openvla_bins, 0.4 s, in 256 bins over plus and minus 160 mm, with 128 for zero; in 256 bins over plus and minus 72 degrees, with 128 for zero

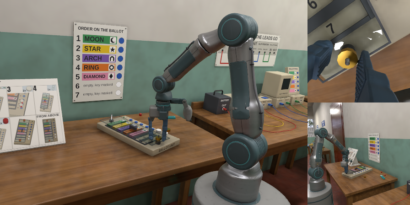R 38 159 1201, -2 97 26, 100 2 -1, 39. Base. Camera 551, 10 -95 -28

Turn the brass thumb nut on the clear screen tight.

125 126 134 134 73 112 110 128 128 128
